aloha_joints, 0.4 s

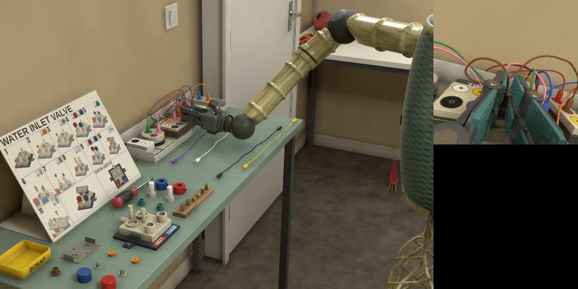R joints 90 37 49 88 -21 67 136, 987 -286 76, 99 -13 1, -13 -99 0, 10. Torso joints 687. Base. Camera -23 1583 906, 39 -82 -41, -90 -43 0
[1.566, 0.651, 0.859, 1.542, -0.374, 1.163, 2.367, 0.09, 0.687, 0.000, 0.000, 0.000]

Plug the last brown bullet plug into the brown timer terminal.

[1.566, 0.650, 0.859, 1.543, -0.373, 1.164, 2.367, 0.18, 0.687, 0.000, 0.000, 0.000]
